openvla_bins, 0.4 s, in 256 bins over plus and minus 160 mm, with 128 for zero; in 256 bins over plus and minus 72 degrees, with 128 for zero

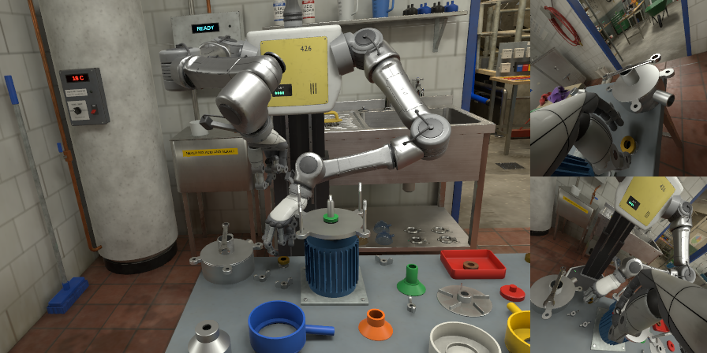R 5 21 861, 7 94 33, 43 -32 84, 1, tips 18 39 122, 19 64 123, 7 48 71, -11 45 62. L 47 194 1090, 8 94 33, 77 -27 58, 46, tips 13 -20 134, 26 -82 135, 7 -82 135, -11 -43 71. Base. Camera 602, -7 -94 -32

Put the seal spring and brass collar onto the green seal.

128 128 128 128 128 128 0 128 128 128 128 128 128 128 128 128 128 128 128 128 135 130 128 128 128 113 128 128 128 128 128 128 128 128 128 128 128 128 128 128 128
